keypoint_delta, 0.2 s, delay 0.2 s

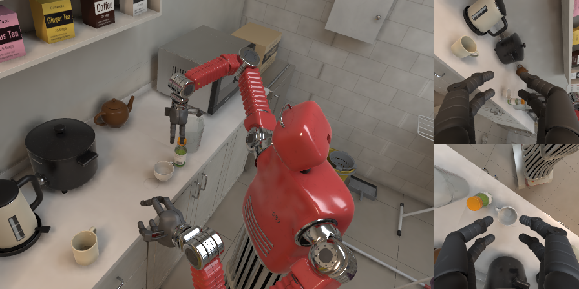R -32 838 1011, 0 100 1, 10 1 -99, 44, tips 19 -30 147, 18 30 146, -18 30 146, -18 -30 146. L -75 763 568, -63 42 66, 2 -84 55, 44, tips 18 30 147, 18 -30 147, -18 -30 147, -18 30 147. Camera 1080, 10 64 76, 99 -16 0

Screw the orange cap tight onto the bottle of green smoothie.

R490487456499501502500500493i500500500m500500500r500500500 L500500500500496502500504497t500500500i500500500m500500500r500500500
